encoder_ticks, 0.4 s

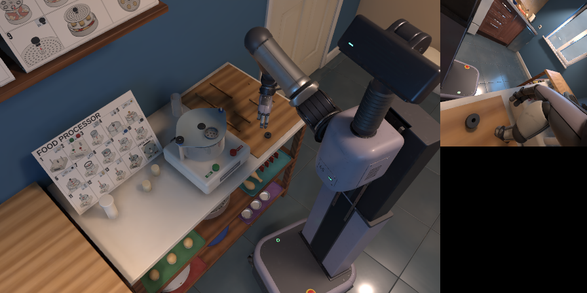R joints 147 60 -85 108 -125 66 -13, 57 -425 125, 0 0 -100, 65 76 0, 50, tips 12 8 104, 20 71 105, 5 71 105, -8 34 55. Torso joints 839. Base. Camera 663 388 1257, -27 -54 -80, -90 44 0
3722,2726,1076,3277,626,2798,1895,50,12,8,104,20,71,105,5,71,105,-8,34,55,839,0,0,2048

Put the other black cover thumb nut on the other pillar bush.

3700,2874,1170,3146,491,2698,1844,50,12,8,104,20,71,105,5,71,105,-8,34,55,839,0,0,2048
